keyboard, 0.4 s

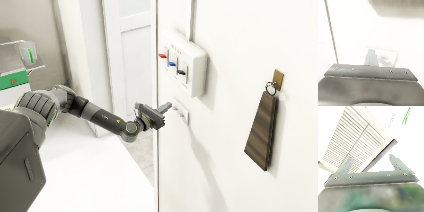R 55 984 235, 0 100 0, -27 0 -96, 110. L 34 928 1211, 72 -9 69, 69 0 -72, 0. Camera 2083, 0 61 79, 100 0 0

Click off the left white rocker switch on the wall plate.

L> d16 f23 w9
